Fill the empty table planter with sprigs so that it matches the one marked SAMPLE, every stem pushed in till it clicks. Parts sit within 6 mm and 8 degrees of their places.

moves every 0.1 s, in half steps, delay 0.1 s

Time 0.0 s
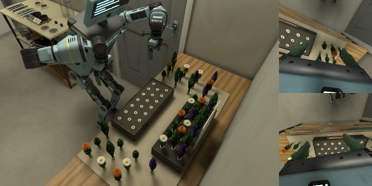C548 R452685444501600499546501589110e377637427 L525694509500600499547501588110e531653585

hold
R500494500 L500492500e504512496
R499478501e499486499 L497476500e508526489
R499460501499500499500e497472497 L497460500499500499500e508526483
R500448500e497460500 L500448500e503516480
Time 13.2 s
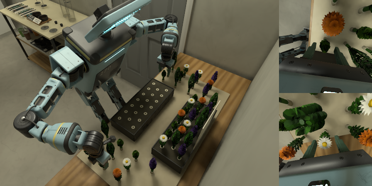C548 R453730339500600500579500439060e380676361 L544731502500600500579500439060e557674577

R498514501 L500514500
hold
hold
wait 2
R500500500500500500471 L498498501500500500471
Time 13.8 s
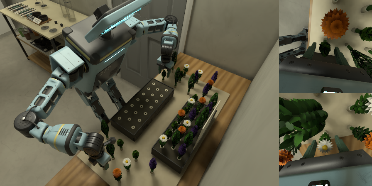C548 R453732339500600500579500439060e379677361 L544734502500600500579500439060e557675578

hold
hold
hold
hold
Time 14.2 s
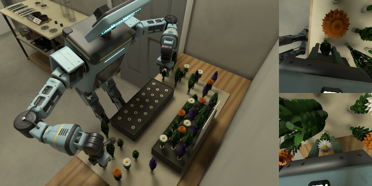C548 R453732339500600500579500439035e379677361 L544733502500600500579500439038e557675578

hold
hold
R502500499500500500497 L499488498
L499474498500500500497
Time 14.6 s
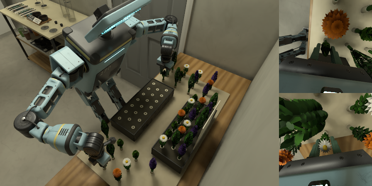C548 R453732339500600500579500439033e379677361 L544733502500600500579500439033e557675578

L500458500
L499448498
L494444489
L488446474
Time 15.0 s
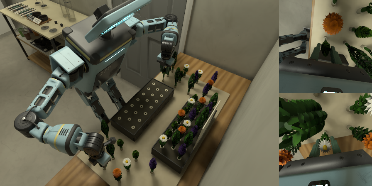C548 R453732339500600500579500439032e380677361 L544725502500600500579500439032e557673577

L478450451e526478439
L468454432e533476414
L461464416e531484390
L456478410e525490382
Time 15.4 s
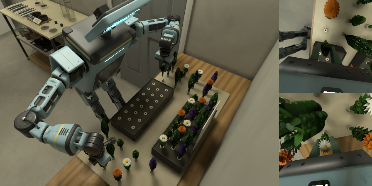C548 R453732339500600500579500439032e380677361 L539714492500600500579500439032e562668565

L456486407e516492379
L458490409e506490387
L459494411e498490393
L460496412
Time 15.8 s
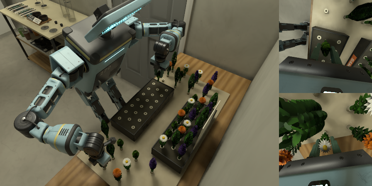C548 R453732339500600500579500439032e380677361 L530711473500600501579500439032e566666540

L465502421
L472508438
L481514459
L490516477
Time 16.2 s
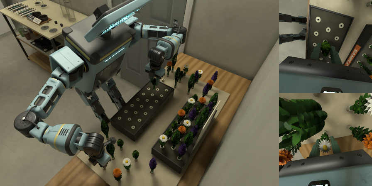C548 R453732339500600500579500439032e380677361 L522711456500600501579501439032e563666520

L497512492
hold
hold
hold
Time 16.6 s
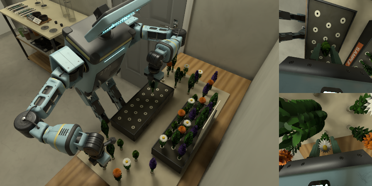C548 R453732339500600500579500439032e380677361 L521713453500600500579500439032e562667517

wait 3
L500508500
L499516498
L498520497
L498518497
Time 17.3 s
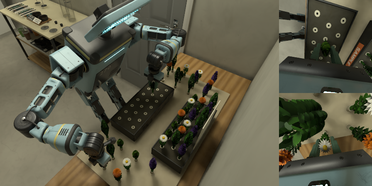C548 R453732339500600500579500439032e380677361 L521715453500600500579500439032e563668518

L499514498
L500510500
L500506500
hold
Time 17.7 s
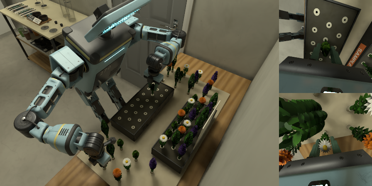C548 R453732339500600500579500439032e380677361 L520718453500600500579500439032e562670517

hold
hold
L501510502
L501520502
L500524500
